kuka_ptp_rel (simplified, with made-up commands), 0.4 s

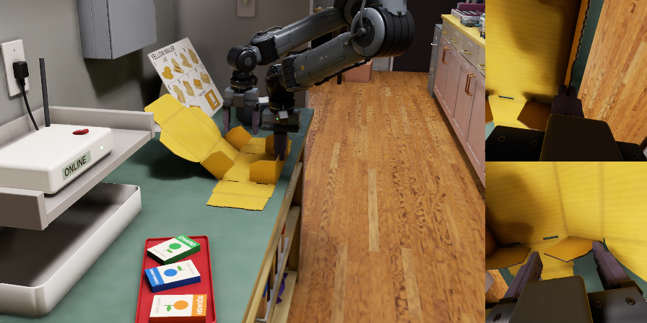R joints 2 5 -24 73 -17 -72 -50, 385 -117 878, 1 0 -100, 100 0 1, 76. L joints -7 10 -46 83 -6 -70 -38, 243 42 863, 0 -1 -100, -100 0 0, 2. Torso joints 718. Base. Camera 62 1352 1350, 20 -91 -36, -98 -21 0

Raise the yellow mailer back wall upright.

R: PTP_REL {A1 -3.91, A2 1.36, A3 -0.47, A4 5.57, A5 -0.07, A6 -1.45, A7 1.03}
R: GRIP(76.0)
L: GRIP(0.0)
